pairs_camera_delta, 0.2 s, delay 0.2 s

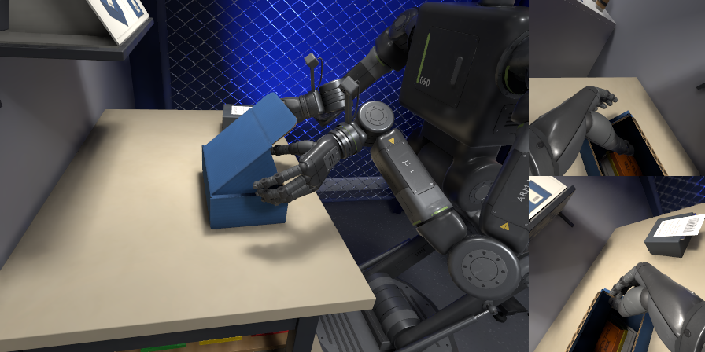R -39 -125 807, -77 54 -33, -53 -27 80, 0, tips 15 37 124, 21 52 126, 4 52 126, -12 50 122, -28 49 109. L 4 -15 629, -93 14 35, 18 -66 73, 92, tips 15 6 125, 22 -100 125, 4 -101 125, -12 -100 122, -27 -98 106. Base. Camera 1234, 8 -86 -50

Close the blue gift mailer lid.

R: position x=-1 y=+4 z=+0 rotation rx=+0.1 ry=-0.3 rz=-1.0 grip=-1 thumb thumb_x=+4 thumb_y=+22 thumb_z=-8 index index_x=-1 index_y=-9 index_z=-4 middle middle_x=+0 middle_y=-10 middle_z=-5 ring ring_x=+1 ring_y=-4 ring_z=-2 little little_x=+0 little_y=+0 little_z=+0 | L: position x=+29 y=-7 z=-15 rotation rx=+0.1 ry=+1.5 rz=+0.4 thumb thumb_x=+0 thumb_y=+0 thumb_z=+0 index index_x=+0 index_y=+0 index_z=+0 middle middle_x=+0 middle_y=+0 middle_z=+0 ring ring_x=+0 ring_y=+0 ring_z=+0 little little_x=-1 little_y=-3 little_z=-1 | base forward=+0 left=+0 turn_left=+0.0
